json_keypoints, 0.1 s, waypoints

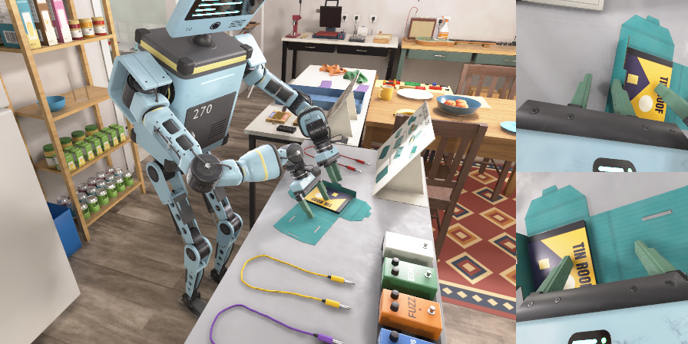R 559 30 22, 55 8 -83, 0 -100 -10, 104. L 544 210 37, 56 -11 -82, 0 -99 14, 33. Base. Camera 964 -874 716, -51 70 -50, 80 60 0
{"right": {"points": [493.0, 20.7, 121.9, 559.5, 91.7, 28.3, 559.0, -31.4, 16.2]}, "left": {"points": [476.5, 222.7, 135.1, 543.9, 183.1, 40.3, 543.6, 235.9, 33.0]}, "base": [0.0, 0.0, 0.000]}

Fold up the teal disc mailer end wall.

{"right": {"points": [494.0, 19.7, 114.3, 559.3, 91.7, 20.6, 559.0, -31.2, 7.4]}, "left": {"points": [464.9, 230.8, 140.6, 529.6, 190.5, 44.2, 529.5, 243.7, 36.8]}, "base": [0.1, 0.2, 0.001]}
